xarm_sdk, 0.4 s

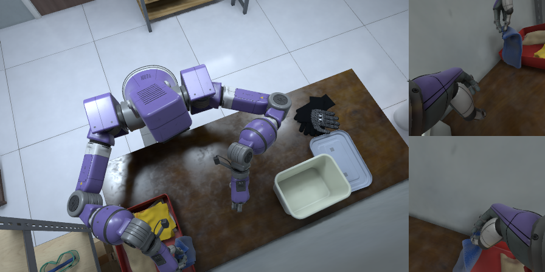R 644 -68 187, 2 39 -92, 100 2 3, 4, tips 16 39 123, 23 57 125, 6 59 125, -10 44 56. L 518 185 143, 10 -3 -99, -96 25 -11, 44, tips 15 -17 124, 24 -76 125, 7 -76 125, -10 -40 66. Base. Camera 611 31 1200, -33 11 -94, 33 94 0
right.set_servo_cartesian([643.9, -68.5, 187.3, 178.4, -22.8, 91.6])
right.set_gripper_position(37)
right.move_thumb(15.9, 38.8, 123.1)
right.move_index(23.0, 56.7, 124.8)
right.move_middle(6.0, 59.1, 124.7)
right.move_ring(-10.1, 43.5, 55.5)
left.set_servo_cartesian([518.5, 185.2, 143.1, -174.0, -0.1, -104.7])
left.set_gripper_position(388)
left.move_thumb(14.8, -17.4, 124.0)
left.move_index(23.5, -76.0, 125.0)
left.move_middle(6.6, -76.3, 125.3)
left.move_ring(-9.9, -40.1, 66.1)
base.move(0.0, 0.0, 0.0)

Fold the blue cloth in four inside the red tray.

right.set_servo_cartesian([645.2, -93.0, 172.9, 178.8, -20.2, 91.5])
right.set_gripper_position(0)
right.move_thumb(16.6, 49.8, 119.1)
right.move_index(22.1, 51.8, 122.9)
right.move_middle(5.5, 54.2, 122.9)
right.move_ring(-10.1, 42.9, 55.8)
left.set_servo_cartesian([518.5, 185.4, 143.1, -174.0, -0.1, -104.7])
left.set_gripper_position(390)
left.move_thumb(14.8, -17.5, 124.0)
left.move_index(23.5, -76.2, 125.0)
left.move_middle(6.6, -76.4, 125.2)
left.move_ring(-9.9, -40.1, 66.2)
base.move(-0.2, -0.1, 0.0)
